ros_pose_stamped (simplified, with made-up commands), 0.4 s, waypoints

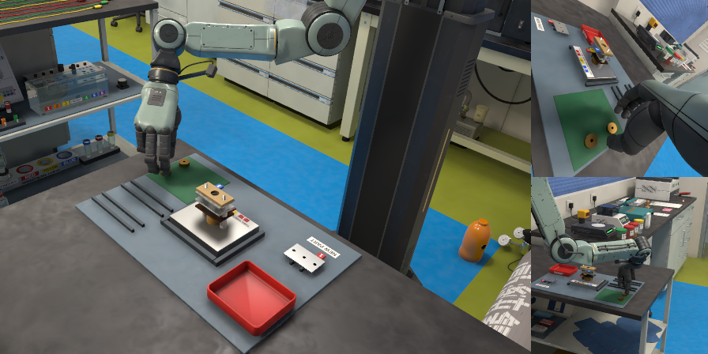R 546 -203 50, 0 0 -100, 78 62 0, 48, tips 19 23 149, 31 90 150, 8 90 150, -13 50 76. Base. Camera 1066 585 641, -61 -57 -56, -71 70 8
pose: {position: {x: 0.5459, y: -0.2028, z: 0.0498}, orientation: {x: -0.436, y: -0.900, z: 0.000, w: 0.001}}
gripper: {position: 0.0480}
thumb: {thumb_x: 0.0194, thumb_y: 0.0229, thumb_z: 0.1487}
index: {index_x: 0.0313, index_y: 0.0900, index_z: 0.1497}
middle: {middle_x: 0.0084, middle_y: 0.0900, middle_z: 0.1499}
ring: {ring_x: -0.0133, ring_y: 0.0498, ring_z: 0.0758}
base: {forward: 0.0000, left: 0.0000, turn_left: 0.000}

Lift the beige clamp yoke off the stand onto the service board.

pose: {position: {x: 0.5554, y: -0.1465, z: 0.1185}, orientation: {x: -0.319, y: -0.948, z: -0.001, w: 0.001}}
gripper: {position: 0.0798}
thumb: {thumb_x: 0.0192, thumb_y: 0.0064, thumb_z: 0.1488}
index: {index_x: 0.0305, index_y: 0.1062, index_z: 0.1497}
middle: {middle_x: 0.0084, middle_y: 0.1055, middle_z: 0.1500}
ring: {ring_x: -0.0133, ring_y: 0.0486, ring_z: 0.0792}
